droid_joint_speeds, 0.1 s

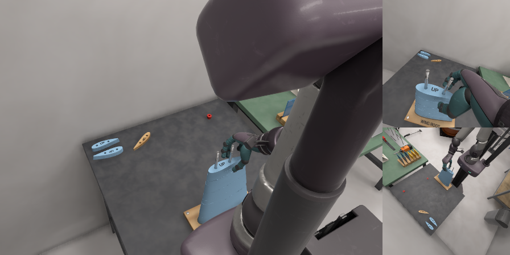R joints 72 9 19 146 78 38 -110, 307 -93 296, 6 34 -94, 99 -11 2, 40, tips 15 19 124, 24 75 125, 6 75 124, -10 42 59, -22 41 54. Torso joints 778. Base. Camera -148 334 1041, 60 -37 -71, -48 -87 4

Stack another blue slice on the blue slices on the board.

[0.00, 0.00, 0.00, 0.00, 0.00, 0.00, 0.00, 0.56, 0.000, 0.010, 0.010, 0.000, 0.000, 0.000, 0.000, 0.000, 0.000, 0.000, 0.009, 0.004, 0.000, 0.000, 0.000, 0.000, 0.000, 0.000, 0.00]
